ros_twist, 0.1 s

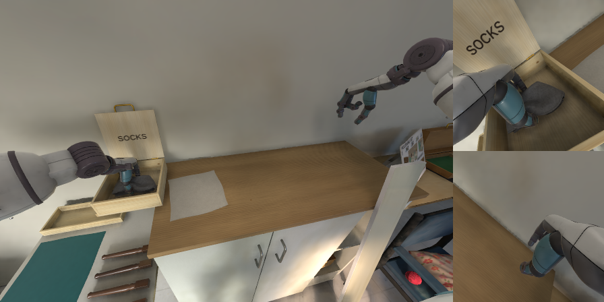R 623 -640 278, 1 0 -100, 98 21 1, 30, tips 21 23 153, 22 93 155, 9 54 93. L 683 263 30, 1 0 -100, -100 8 -1, 42, tips 21 -15 153, 21 -101 154, 9 -54 93. Camera 119 -19 538, 80 -17 -57, -21 -98 0

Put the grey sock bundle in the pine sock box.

right_twist: {linear: {x: 0.000, y: 0.000, z: 0.000}, angular: {x: 0.00, y: 0.00, z: 0.00}}
right_gripper: {position: 0.030}
right_thumb: {thumb_x: 0.000, thumb_y: 0.000, thumb_z: 0.000}
right_index: {index_x: 0.000, index_y: 0.000, index_z: 0.000}
right_middle: {middle_x: 0.000, middle_y: 0.000, middle_z: 0.000}
left_twist: {linear: {x: -0.045, y: -0.002, z: 0.105}, angular: {x: 0.05, y: -0.41, z: 0.00}}
left_gripper: {position: 0.042}
left_thumb: {thumb_x: 0.000, thumb_y: 0.000, thumb_z: 0.000}
left_index: {index_x: 0.000, index_y: 0.000, index_z: 0.000}
left_middle: {middle_x: 0.000, middle_y: 0.000, middle_z: 0.000}
